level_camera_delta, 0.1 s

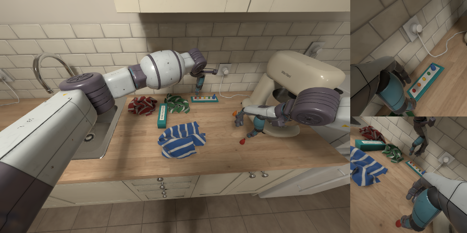R 330 434 353, -1 100 -1, -30 1 95, 48, tips 21 23 153, 30 92 155, 6 92 154. L 153 421 671, 0 100 2, -33 2 -94, 44, tips 21 -25 153, 30 -90 155, 6 -90 154. Base. Head -5 45. Camera 1448, 0 71 71, 100 0 0

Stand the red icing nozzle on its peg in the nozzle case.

R501502499500500500500t500500500i500500501m500501500 L454496492499491501499t500500500i500500500m500500500 B500500500
